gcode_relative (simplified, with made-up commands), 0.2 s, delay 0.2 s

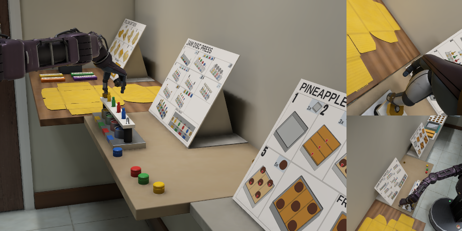R 667 79 88, 0 0 -100, 99 -17 0, 30, tips 21 9 104, 13 68 105, 5 36 62, -8 34 55, -18 33 51. Base. Camera -424 -1148 463, 72 63 -27, 66 -75 1

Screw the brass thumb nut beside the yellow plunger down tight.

G91 G1 X-9.3 Y-5.3 Z-0.3 A0.0 B0.0 C0.0 S27.0
M100 (thumb) -3.7 -1.6 -0.3
